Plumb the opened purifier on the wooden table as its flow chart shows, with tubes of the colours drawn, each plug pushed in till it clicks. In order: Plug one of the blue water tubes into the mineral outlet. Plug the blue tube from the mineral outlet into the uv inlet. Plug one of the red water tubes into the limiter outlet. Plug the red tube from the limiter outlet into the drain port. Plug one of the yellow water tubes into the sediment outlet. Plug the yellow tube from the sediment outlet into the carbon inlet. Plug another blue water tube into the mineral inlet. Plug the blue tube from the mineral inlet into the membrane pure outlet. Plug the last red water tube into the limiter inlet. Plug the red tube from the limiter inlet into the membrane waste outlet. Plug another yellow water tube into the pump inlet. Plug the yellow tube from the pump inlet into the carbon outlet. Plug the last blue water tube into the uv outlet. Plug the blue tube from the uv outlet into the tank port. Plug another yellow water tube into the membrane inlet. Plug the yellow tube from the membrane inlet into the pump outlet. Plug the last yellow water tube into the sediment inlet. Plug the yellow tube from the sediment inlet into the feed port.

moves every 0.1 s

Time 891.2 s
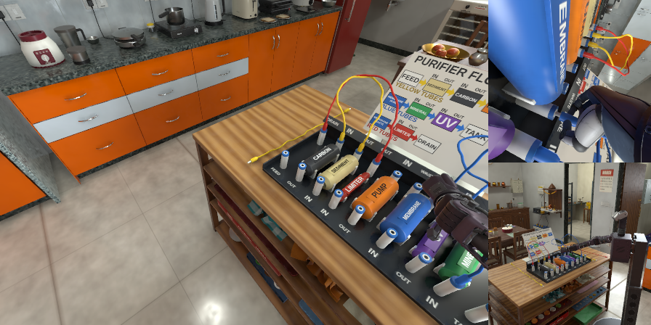C546 R639626345584547528469498595003t514528591i515550592m505538553r492536547l482535543e603581248 E522546

hold
R497502499
R497504499
R497506499
R498507498
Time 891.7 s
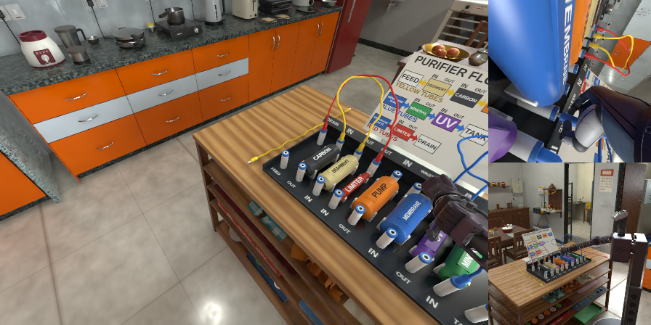C546 R639627345584546528469498595003t514528591i515550592m505538553r492536547l482535543e602582249 E522546

R499508498
R499509498
R500510497t503518489i505480484
R500510497
R500509498
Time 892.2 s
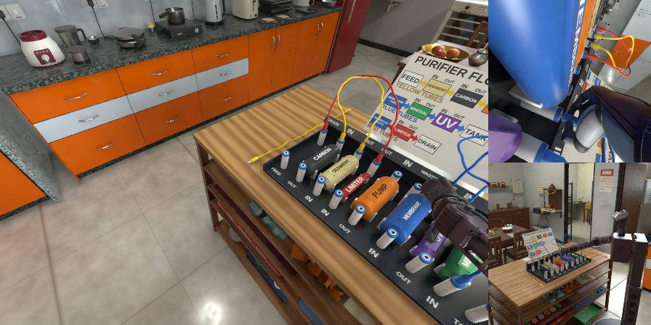C546 R640629345584546529469498595002t512529590i515550592m505538553r492536547l482535543e602583249 E522546

R500509498
hold
R499505498
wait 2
Rt506517490 E493500
E472500
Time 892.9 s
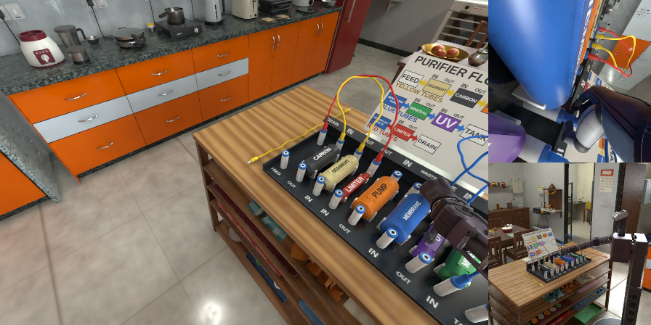C546 R639630345584547529468498595002t511529590i515550592m505538553r492536547l482535543e601584250 E522546

E440500
E406500
E377500
E359500
E353500
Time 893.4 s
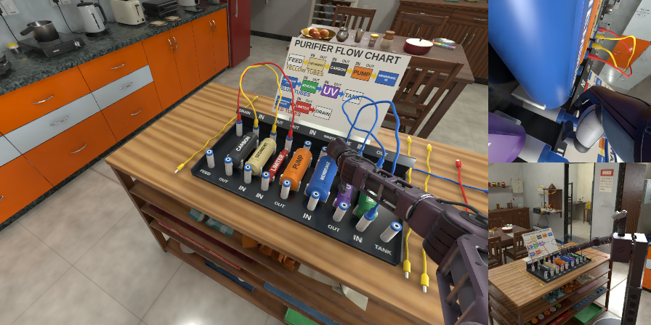C546 R583630391566547559434498575002t511529590i515550592m505538553r492536547l482535543e585584288 E499546

E361500
E383500
E415500
E451500
hold
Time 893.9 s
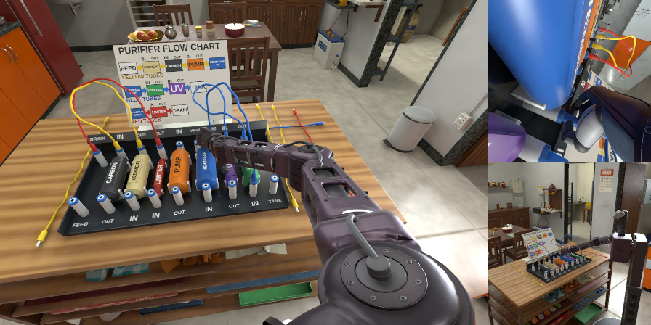C546 R465630408515547587402498518002t512529590i515550592m505538553r492536547l482535543e531584329 E461546

hold
hold
Rt507517491
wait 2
R501503498
R500500498
